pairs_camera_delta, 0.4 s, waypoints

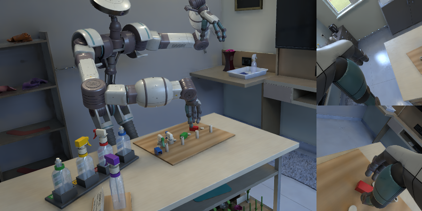R 193 91 1595, 8 95 31, 47 -31 82, 44, tips 21 26 153, 33 91 154, 9 90 154. L 317 -398 1731, 9 95 31, -68 -17 72, 119, tips 21 14 152, 30 -130 154, 6 -130 154. Base. Camera 656, -9 -95 -31

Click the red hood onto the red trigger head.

R: position x=+0 y=+3 z=+1 rotation rx=+0.0 ry=+0.2 rz=-0.1 grip=-4 thumb thumb_x=+0 thumb_y=+3 thumb_z=+0 index index_x=+0 index_y=-2 index_z=+0 middle middle_x=+0 middle_y=-2 middle_z=+0 | L: position x=+0 y=+0 z=-1 rotation rx=-0.1 ry=+0.1 rz=-0.1 | base forward=+1 left=+1 turn_left=+0.0
